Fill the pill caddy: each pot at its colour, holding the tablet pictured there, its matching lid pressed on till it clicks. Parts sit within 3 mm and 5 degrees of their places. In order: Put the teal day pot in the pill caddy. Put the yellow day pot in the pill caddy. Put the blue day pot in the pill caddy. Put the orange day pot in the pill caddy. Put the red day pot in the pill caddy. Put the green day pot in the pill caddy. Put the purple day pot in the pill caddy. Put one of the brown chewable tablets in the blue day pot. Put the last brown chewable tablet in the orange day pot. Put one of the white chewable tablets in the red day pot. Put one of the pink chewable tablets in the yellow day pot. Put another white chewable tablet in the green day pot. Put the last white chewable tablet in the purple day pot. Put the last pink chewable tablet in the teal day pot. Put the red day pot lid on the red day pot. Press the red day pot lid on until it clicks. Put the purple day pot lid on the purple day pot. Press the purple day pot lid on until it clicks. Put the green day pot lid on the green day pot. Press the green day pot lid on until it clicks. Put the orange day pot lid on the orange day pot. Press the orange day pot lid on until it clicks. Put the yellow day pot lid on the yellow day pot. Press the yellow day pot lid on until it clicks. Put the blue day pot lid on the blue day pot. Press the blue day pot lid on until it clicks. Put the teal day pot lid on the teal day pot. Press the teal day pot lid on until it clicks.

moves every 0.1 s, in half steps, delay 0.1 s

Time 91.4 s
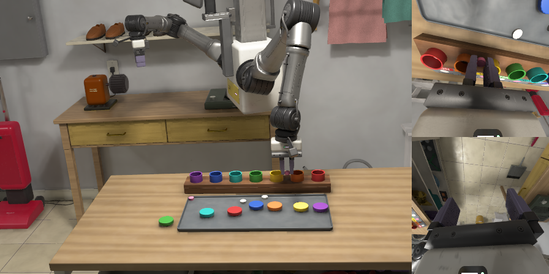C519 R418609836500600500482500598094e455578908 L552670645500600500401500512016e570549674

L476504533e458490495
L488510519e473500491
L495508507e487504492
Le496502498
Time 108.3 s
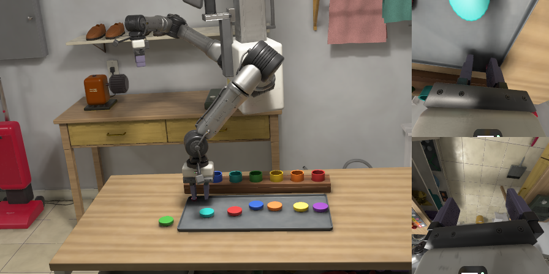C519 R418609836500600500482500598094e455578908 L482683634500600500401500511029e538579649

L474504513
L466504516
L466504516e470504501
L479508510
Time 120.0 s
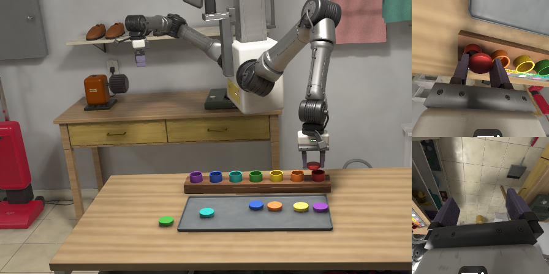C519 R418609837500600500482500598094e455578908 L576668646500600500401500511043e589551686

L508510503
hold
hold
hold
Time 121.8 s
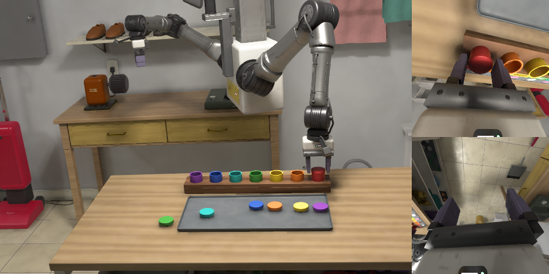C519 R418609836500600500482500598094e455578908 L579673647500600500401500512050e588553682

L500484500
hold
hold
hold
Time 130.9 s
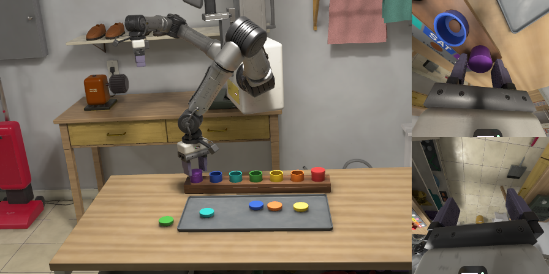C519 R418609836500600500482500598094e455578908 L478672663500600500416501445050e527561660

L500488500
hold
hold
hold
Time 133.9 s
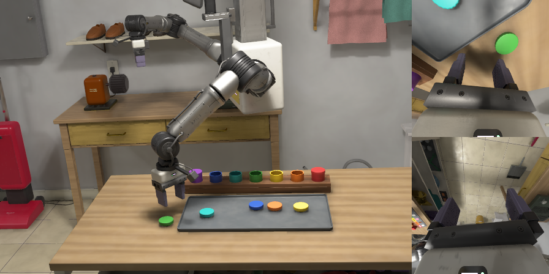C519 R418609836500600500482500598094e455578908 L459677616500600501424501435056e520587648

L482526462500494500500
L490522481500496502500
L495512493
hold
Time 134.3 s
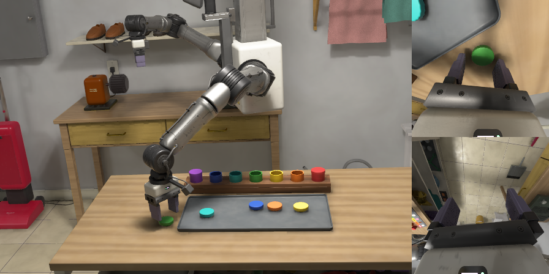C519 R418609836500600500482500598094e455578908 L455682607500600501427500431056e512596648

hold
hold
L500510500498500500494
L500518498
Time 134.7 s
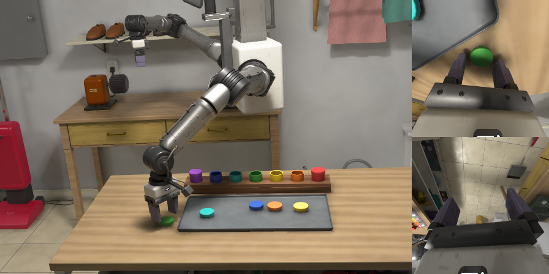C519 R418609836500600500482500598094e455578908 L455683606500600500427500431056e512596648

L500520500
L500514500
L500508500
L500502500500500500495
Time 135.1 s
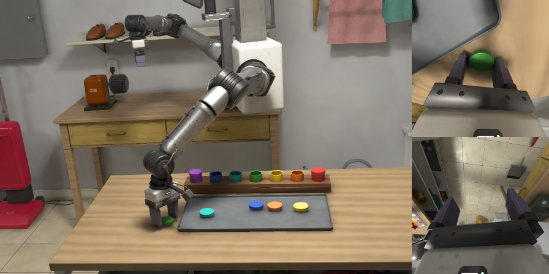C519 R418609837500600500482500598094e455578908 L455687606500600499427499431050e511598648

hold
L498500500500500500494
hold
L500500500500500500494
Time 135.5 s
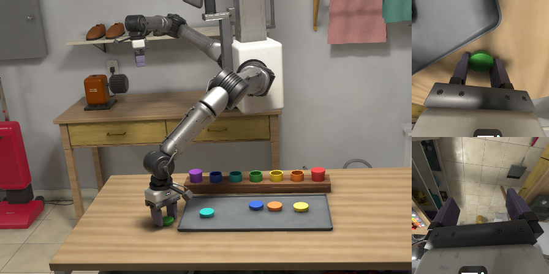C519 R418609836500600500482500598094e455578908 L455687606500600499427499431044e511598648

hold
hold
L500490500
L502480500
L507474505
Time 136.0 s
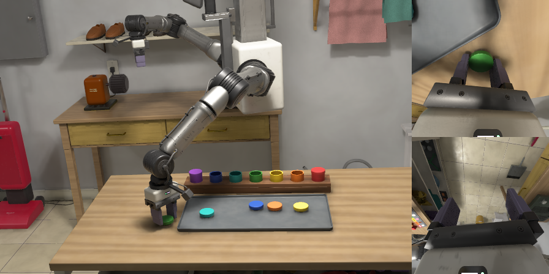C519 R418609837500600500482500598094e455578908 L455685606500600499427499431043e511597648

L519470512
L539470527
L560474539e569452496
L575478551e572444502
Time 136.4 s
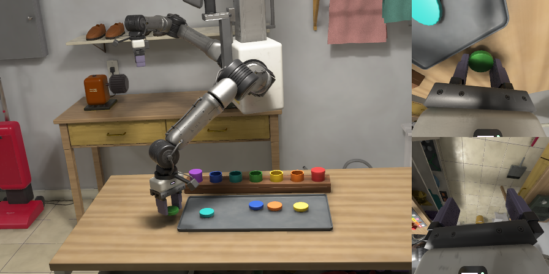C519 R418609836500600500482500598094e455578908 L461679610499600499427499431043e518591647

L584480558e575440509
L588480560502500498500e573438514
L588482560e562436521
L588482560e553434528
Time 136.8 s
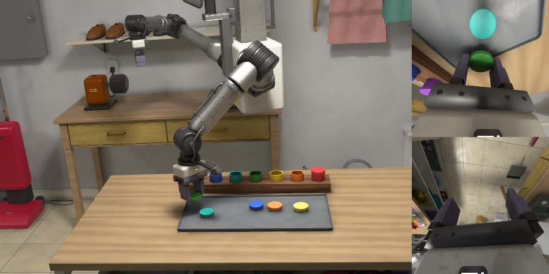C519 R418609837500600500482500598094e455578908 L479675623499600500427499431043e535579649

L590482559e546434536
L590482559
L588482559
L588482560
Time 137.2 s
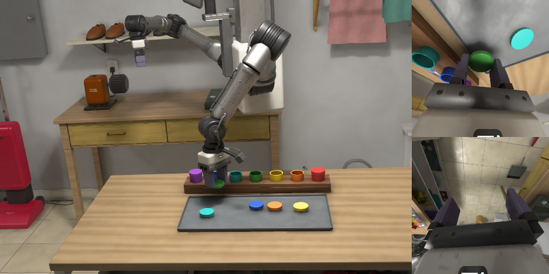C519 R418609836500600500482500598094e455578908 L498671635500600500427500432043e545565656

L588482559
L588482559
L586486558
L575494551
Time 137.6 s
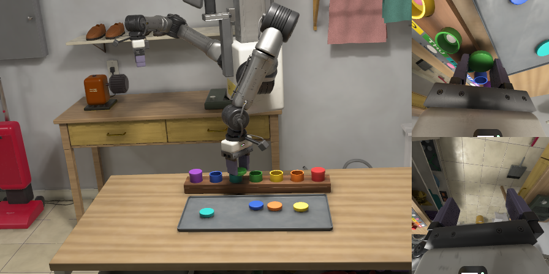C519 R418609836500600500482500598094e455578908 L516667648500600500427500431043e554553666

L560502539
L537510524e489486511
L519514512
L505510505
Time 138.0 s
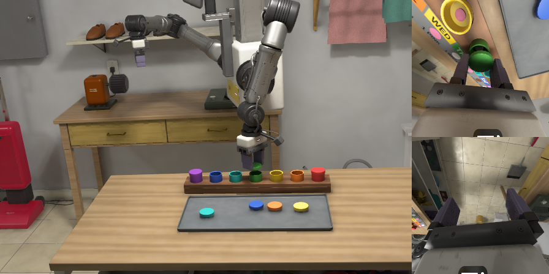C519 R418609837500600500482500598094e455578908 L527668656500600500427500431043e557547672

hold
hold
L500508498
L500518498
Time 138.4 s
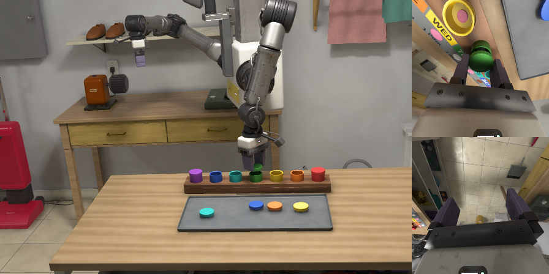C519 R418609836500600500482500598094e455578908 L528669656500600500427500431043e555547671

L500518500
L500514500500500500510
L500508500500500500507
hold
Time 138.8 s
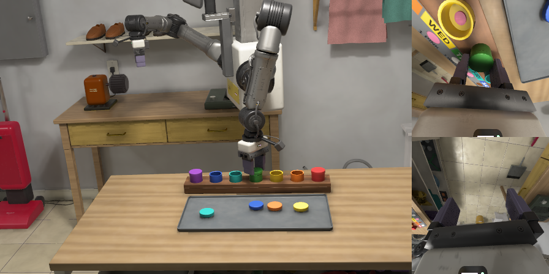C519 R418609837500600500482500598094e455578908 L528673656500600500427500431043e551549669

hold
hold
hold
hold
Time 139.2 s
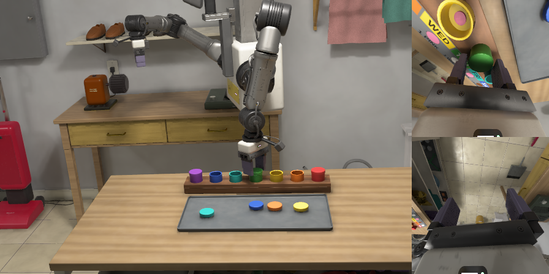C519 R418609836500600500482500598094e455578908 L528673656500600500427500431050e550549669

hold
L502490496
L507480493500500500467
L507484495
hold
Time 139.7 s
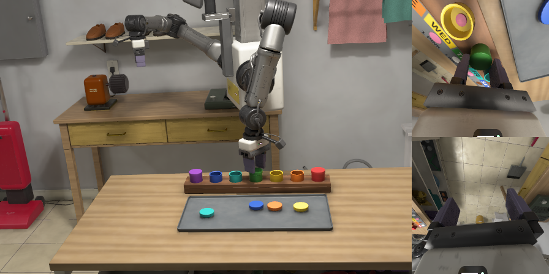C519 R418609836500600500482500598094e455578908 L529670655500600500427500431037e554548670

hold
hold
hold
L500502500
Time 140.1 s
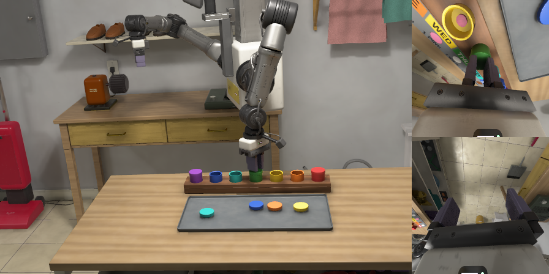C519 R418609837500600500482500598094e455578908 L529670655500600500427500431017e555548670

L500510500
L500520500
L500524500
L500528502
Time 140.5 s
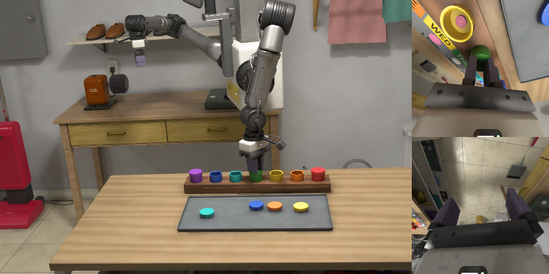C519 R418609836500600500482500598094e455578908 L529672655500600500427500431017e553549669

L500530502
hold
hold
hold
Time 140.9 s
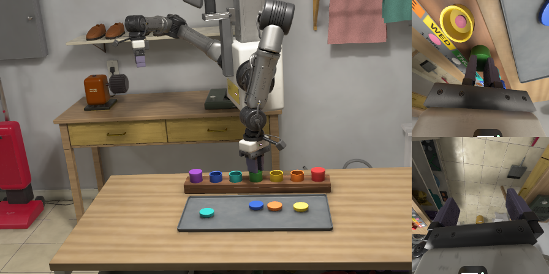C519 R418609836500600500482500598094e455578908 L529672655500600500427500431017e552549669

L502510500
L502490496
L507486479
L513490455498500500539
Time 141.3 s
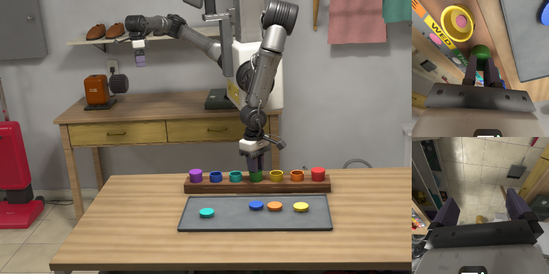C519 R418609837500600500482500598094e455579908 L529671655500600500427500431017e555549670

L518502436
L521512424
L522520416
L523524410
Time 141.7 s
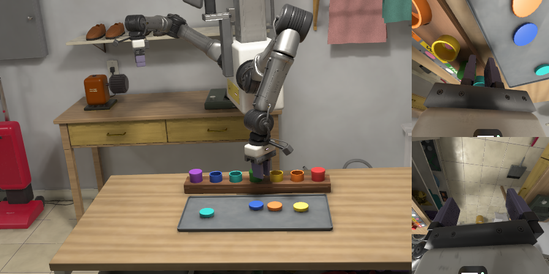C519 R418609837500600500482500598094e455578908 L533672640500600500427500431025e565554667

L523526408
L522526414
L518526430
L514526445
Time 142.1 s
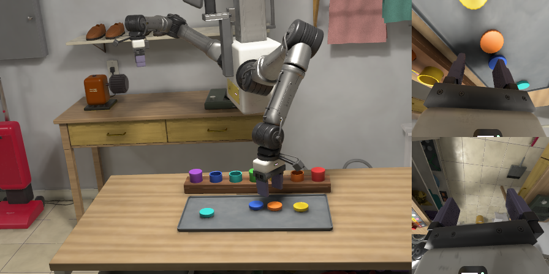C519 R418609836500600500482500598094e455578908 L538677621500600500427500431056e571566661

L510524465
L504518482
L501510494
hold
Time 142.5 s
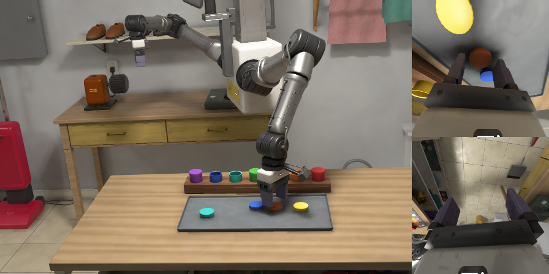C519 R418609837500600500482500598094e455578908 L539682615500600500427500431056e572573657

hold
hold
L500508502500500500494
L500516502
L500520502
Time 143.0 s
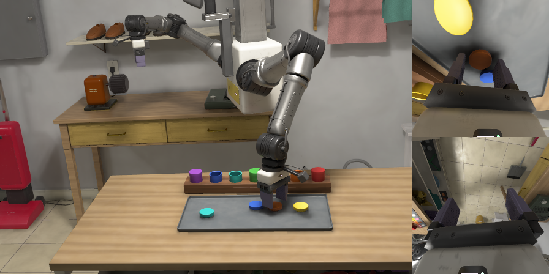C519 R418609836500600500482500598094e455578908 L539683615500600500427500431056e571574656

L500516500
L500508498500500500494
hold
hold
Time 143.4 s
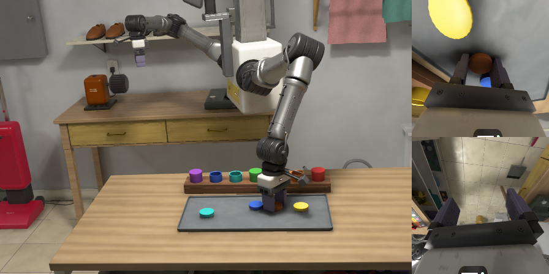C519 R418609836500600500482500598094e455578908 L539686615500600500427500431044e571576655

L500500502500500500494
hold
L500500500500500500494
hold
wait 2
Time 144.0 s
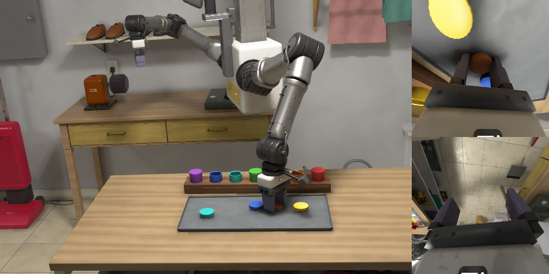C519 R418609836500600500482500598094e455578908 L539686615500600500427500431043e571576655

L502492502
L503482506
L512470519
L522462535
L536460553
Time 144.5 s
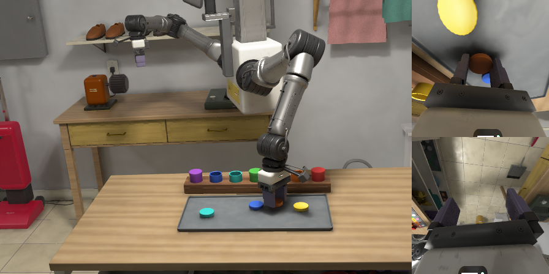C519 R418609836500600500482500598094e455578908 L540682617500600500427500431043e572572657

L545458568
L550458574
L552460576
L551466578
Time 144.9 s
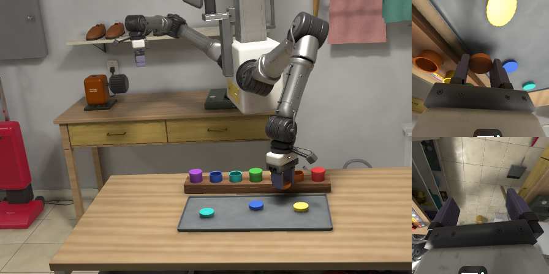C519 R418609836500600500482500598094e455578908 L549673630500600499427500431043e578560668

L550472576
L541484563
L532498550502500500500
L521510531
